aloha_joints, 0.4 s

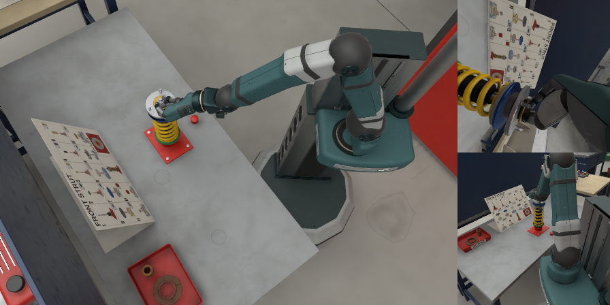R joints 92 20 118 -28 -71, 10 -624 296, -59 -66 -47, 73 -68 3, 7, tips 15 27 124, 17 54 124, 7 45 63. Torso joints 576. Base. Camera 619 -453 1372, -39 4 -92, -3 100 6
[1.607, 0.358, 2.059, -0.483, -1.235, 0.07, 0.015, 0.027, 0.124, 0.017, 0.054, 0.124, 0.007, 0.045, 0.063, 0.576, 0.000, 0.000, 0.000]

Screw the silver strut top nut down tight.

[1.609, 0.324, 2.053, -0.430, -1.223, 0.13, 0.015, 0.022, 0.124, 0.016, 0.058, 0.124, 0.007, 0.045, 0.063, 0.576, 0.000, 0.000, 0.001]
